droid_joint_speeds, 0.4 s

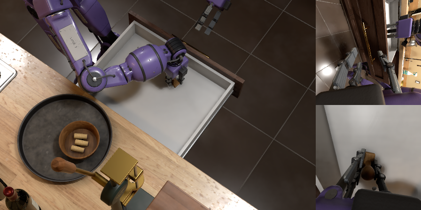R joints 73 39 -60 95 60 -89 76, 533 -27 24, -1 -1 -100, -17 -99 1, 29. L joints 31 52 -3 89 -75 83 -173, 503 226 91, 0 -82 -57, 0 -57 82, 60. Torso joints 454. Camera 1054 -866 1887, -24 34 -91, 81 59 1

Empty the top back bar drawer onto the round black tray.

[0.04, 0.16, 0.11, 0.25, 0.13, -0.16, 0.05, 1.00, 0.00, 0.00, 0.00, 0.01, 0.00, 0.00, 0.00, 0.53, 0.000]
